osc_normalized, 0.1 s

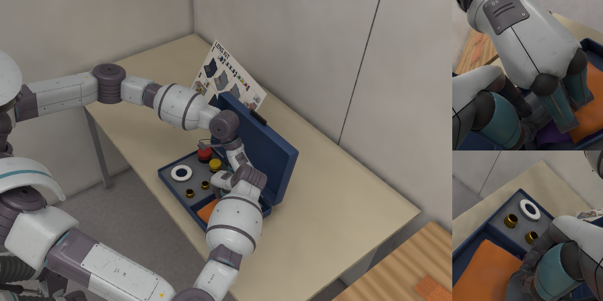R 672 -272 58, 13 1 -99, 3 100 2, 0, tips 21 48 151, 30 68 153, 7 68 153. L 749 -272 57, 7 0 -100, 3 100 0, 0, tips 22 -50 152, 29 -69 154, 6 -67 154. Base. Camera 71 -986 1263, 45 53 -72, 78 -63 2

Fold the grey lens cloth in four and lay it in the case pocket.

[0.000, 0.000, 0.000, 0.000, 0.000, 0.000, 1.00, 0.000, 0.000, 0.000, 0.000, 0.000, 0.000, 0.000, 0.000, 0.000, 0.000, 0.000, 0.000, 0.000, 0.000, 0.000, 1.00, 0.000, 0.000, 0.000, 0.000, 0.000, 0.000, 0.000, 0.000, 0.000, 0.000, 0.000, 0.000]
